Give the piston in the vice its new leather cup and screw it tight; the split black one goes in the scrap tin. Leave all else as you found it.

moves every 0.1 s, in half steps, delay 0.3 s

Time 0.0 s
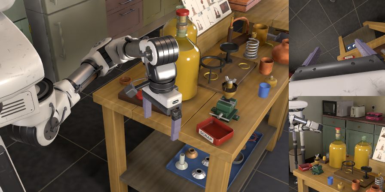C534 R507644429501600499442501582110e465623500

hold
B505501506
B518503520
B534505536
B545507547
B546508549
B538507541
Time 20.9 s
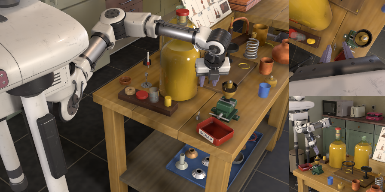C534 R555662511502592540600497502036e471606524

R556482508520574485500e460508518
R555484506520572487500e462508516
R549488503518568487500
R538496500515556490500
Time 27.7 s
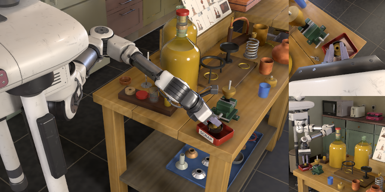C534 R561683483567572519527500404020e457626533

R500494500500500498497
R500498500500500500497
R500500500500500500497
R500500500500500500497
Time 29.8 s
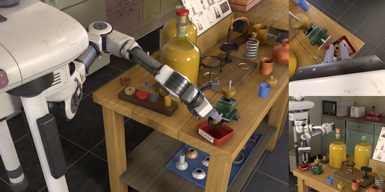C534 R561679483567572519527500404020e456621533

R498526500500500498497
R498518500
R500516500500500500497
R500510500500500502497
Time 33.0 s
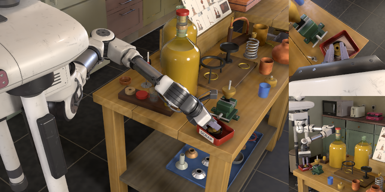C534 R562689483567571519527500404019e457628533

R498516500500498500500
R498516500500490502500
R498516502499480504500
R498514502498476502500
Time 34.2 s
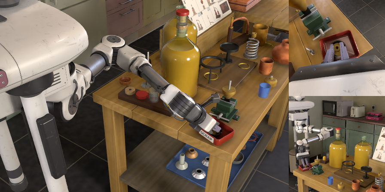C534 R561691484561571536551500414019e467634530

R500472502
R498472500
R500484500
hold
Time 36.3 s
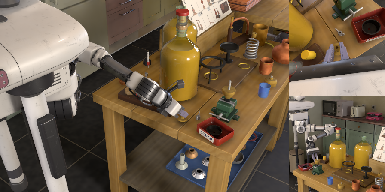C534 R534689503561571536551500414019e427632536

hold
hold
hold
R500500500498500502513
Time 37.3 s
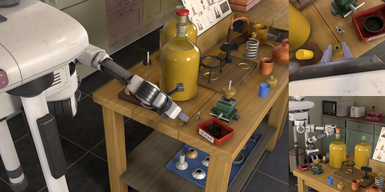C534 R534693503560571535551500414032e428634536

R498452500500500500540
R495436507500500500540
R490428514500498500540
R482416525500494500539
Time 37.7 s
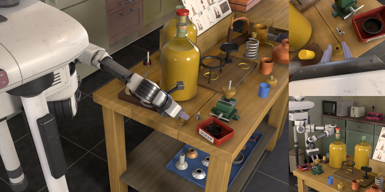C534 R534691503560571536551500414032e427633536

R473406534500492500500
R468404539500490500500
R462406542500490500500
R453414548502490500500
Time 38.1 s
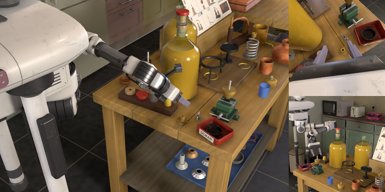C534 R532675507560571537553500415064e422622535

R443426551502490498500
R432444557500490498500
R421462563500490500500e400502455
R413480564500490500500e399512447
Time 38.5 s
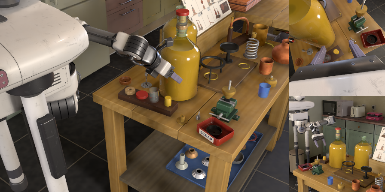C534 R522653517557571542559501420074e408611530

R410492560500490500500
R408500561500490500500
R410502562500490500500
R413510566500490500500e428538440
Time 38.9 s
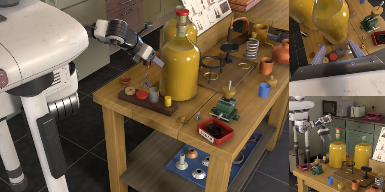C534 R504646531554571546565500424074e386611520

R419522569502490500500e441536444
R432540571502490500500e459538458
R445556575500488500500
R464570572500488500500
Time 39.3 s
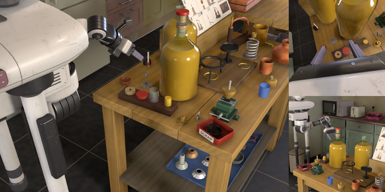C534 R485647545550570550571500429074e368620507

R480580570502490500500
R494586566502490500500
R501588562500490500500
R504582554500490500500
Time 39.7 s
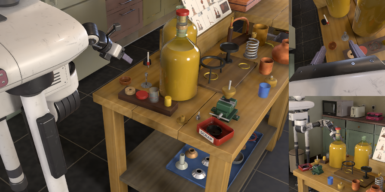C534 R475658559547570554575500434074e362630501

R503572546502492500500
R503556532
R501540518500498500500
R501530508
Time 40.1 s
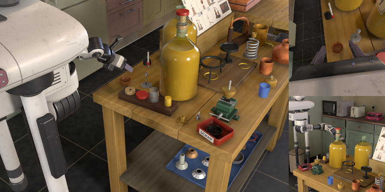C534 R475678574543570558580500440074e365641505

R500524502
R500514500
R500506500
hold
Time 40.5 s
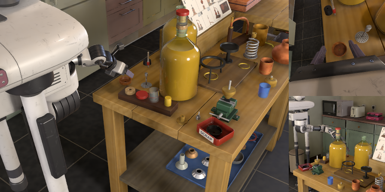C534 R475686577542569558581500442074e368647506

hold
hold
R502514500
R504526499500498500500
R504530499
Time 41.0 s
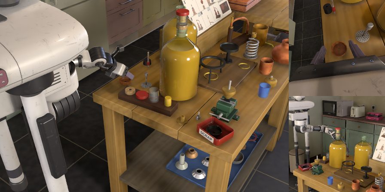C534 R475688578542569558581500442074e368648506

R502526498
R500516498
hold
hold
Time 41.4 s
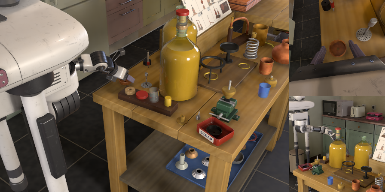C534 R476693577542569559582500442074e368651506

R500500500500500500477
hold
hold
hold
hold
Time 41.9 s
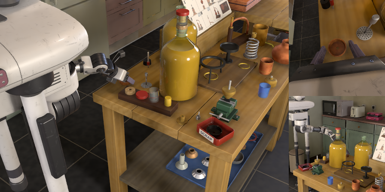C534 R476695577542569559582500442074e368652506

hold
hold
hold
R500478500
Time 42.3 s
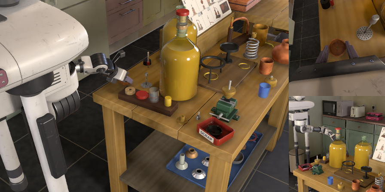C534 R476695577542569559582500442052e368652506

R502452498
R507436491500502500500
R513432480500504500500
R524428460500506500500
R534422444500508500500
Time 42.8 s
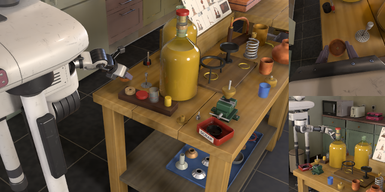C534 R476688577542569559582500442052e368649506

R539422435500510500500
R540424431500510500500
R540424431500510500500
R540422433500510500500
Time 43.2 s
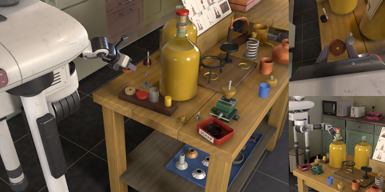C534 R482672567544569557579500438052e368640508

R542422433500510500500
R540424433500508500500
R540424431500510500500
R540422433500510500500
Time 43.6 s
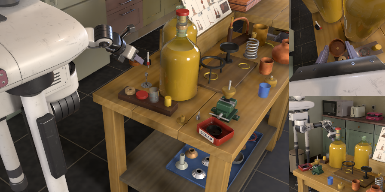C534 R490655552548569553574500433052e372629512

R542422433500510500500
R544424433500510500500e545440517
R553432433500510498500e553438516
R563442436500512500500e566440520
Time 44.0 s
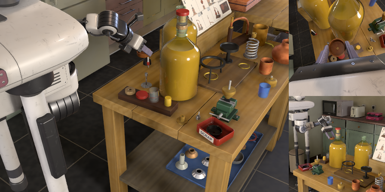C534 R499638537552569550569501428052e379617517

R579460446500512500500e583448526
R592484456500512500500e593458528
R600510469500512500500e603492539
R603530482500512498500e608526544
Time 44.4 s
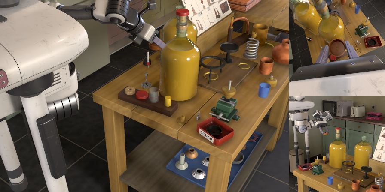C534 R509625524555569546564501423052e391604521

R602544491500510498500
R600548495500510500500
R598548495500510500500
R598548495500510498500
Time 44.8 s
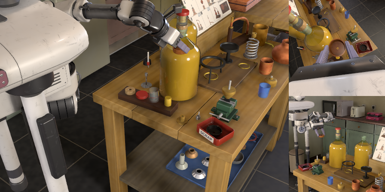C534 R533627516560570540556500417052e414601528

R599548497500510498500
R599548497502510500500
R594548496502510500500e579524498
R585544497500508498500e570520493
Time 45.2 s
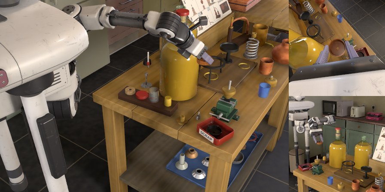C534 R552636515562570536551500414052e434605532

R562538499500506498500e548524497
R538532500
R518530501500502500500
R506526501
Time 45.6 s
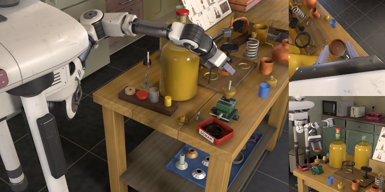C534 R574647513564570532544500410052e452610531

R502516502
hold
hold
R498500500
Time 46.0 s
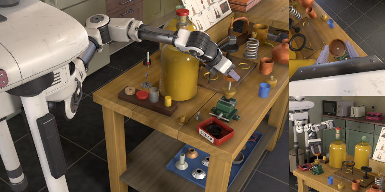C534 R578653513565570531543500410052e456614531

hold
R500504502
R502508502
R502512502
R500512500
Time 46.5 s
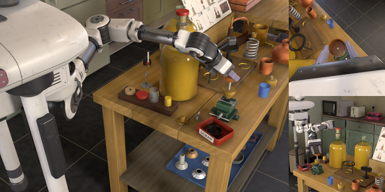C534 R578654513565570531543500410052e456615531

R500510500
R500510500
R500512500
R500512500
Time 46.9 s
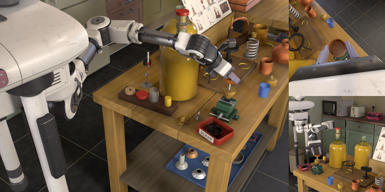C534 R578656513565570531543500410052e457616532

R500512500
R500510500
R500510500
R500510500
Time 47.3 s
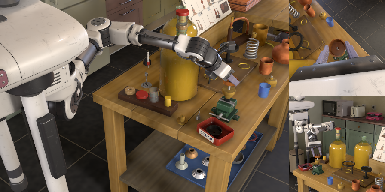C534 R578658513565570531543500410052e457617532

R500512500
R500512500
R500512500
R500510500
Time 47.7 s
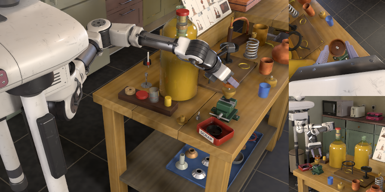C534 R578661513565570531543500410052e457619532

R500510500
R500510500
R500510500
R500510500
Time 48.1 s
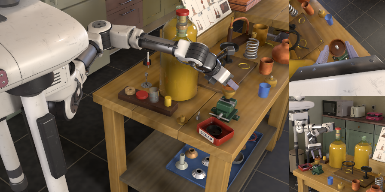C534 R578663513565570531543500410052e457620532

hold
hold
R500504500
hold
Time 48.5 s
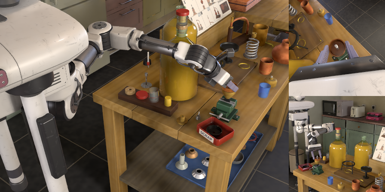C534 R578665513565570531543500410052e457621532

hold
R500502500
R500500500500500500516
hold
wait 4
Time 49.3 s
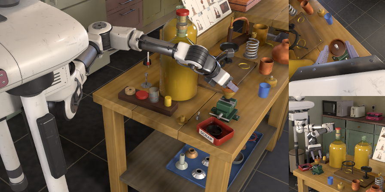C534 R578665513565569531543500410060e457621532

R500478500
R498456500500500500468e495470497
R490446498
R475450494
R448472488500498500500
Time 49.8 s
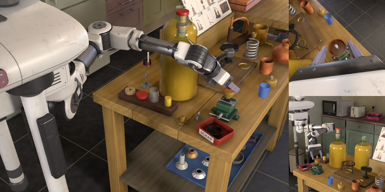C534 R578665513565569531543500410068e457620532

R422500481498496502500
R412526481498494502500
R414546481
R416556480500496502500e442514507
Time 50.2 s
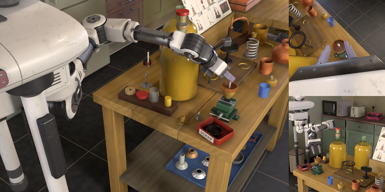C534 R572654512565569531543500410038e452614532

R416560480500494502500
R420564482498494502500
R431568482498496502500
R445566486498496502500
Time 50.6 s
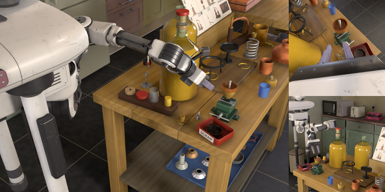C534 R555660508564570533546500411036e438617535

R458560490
R473550494500498502500
R485538496
R496528499
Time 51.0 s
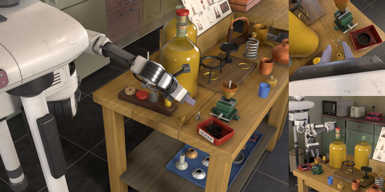C534 R538676504561571535550500413036e428624536

R500522500
R500514500
hold
hold
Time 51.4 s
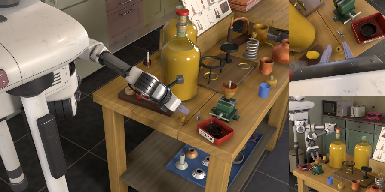C534 R534685503560571536550500414036e426629536

R500500500
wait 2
R500512500
R500522500
R500524500
R500520498
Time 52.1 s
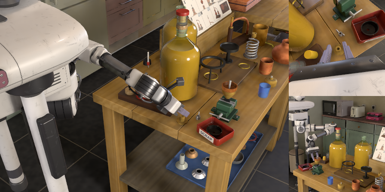C534 R534687503560571535550500414036e427630536

R500512498
R500504500
hold
R500500500500498500481
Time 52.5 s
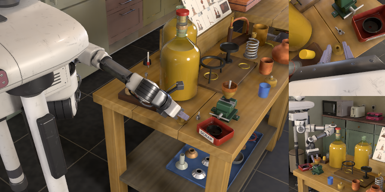C534 R534691503560571535550500414036e427633536

hold
R500500500
hold
hold
hold
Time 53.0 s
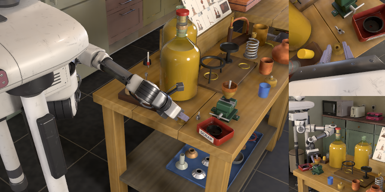C534 R534692503560571536551500414036e428633536

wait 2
R500478500
R502456500
R506442501
R513434504500502500500
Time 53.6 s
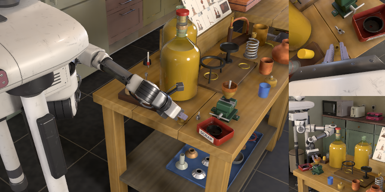C534 R534692503560571536551500414019e428633536

R528426508
R542418510500504498500
R556420512
R567424516500504500500
